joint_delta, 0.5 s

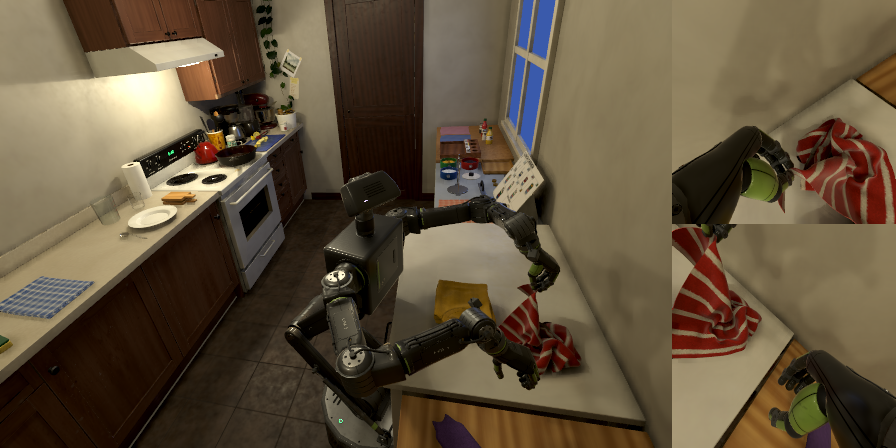R joints 95 53 -84 101 82 -65 24, 540 -195 953, -1 1 -100, 90 44 -1, 33, tips 15 23 124, 21 71 125, 4 71 125, -12 71 121, -28 74 109. L joints 101 24 -77 85 69 -104 78, 552 108 1020, -13 -5 -99, -91 -39 14, 0, tips 16 -42 123, 22 -55 125, 5 -53 124, -13 -50 122, -28 -52 109. Torso joints 321. Base. Camera 565 -905 1795, -52 70 -49, 84 54 -11

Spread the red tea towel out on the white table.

R507392475578346406843499t500500500i500500500m500500500r500500500l500500500 Lt501486494i499510496m500503499r500500500l500499500 B500500500
